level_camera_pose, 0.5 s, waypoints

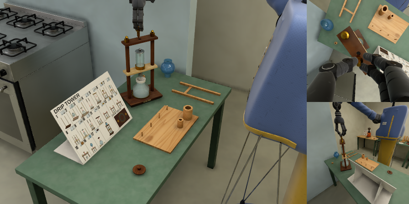R -74 672 1693, 0 100 0, -11 0 -99, 7, tips 0 -11 176, 15 23 178, -15 14 176. Base. Camera 1136, 0 57 82, 100 0 0
R482668673500600500489500401007t500500500i500500500m500500500 B500500500

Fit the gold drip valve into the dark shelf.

R483671673500600500489500401000t500508497m500492497 B500501500
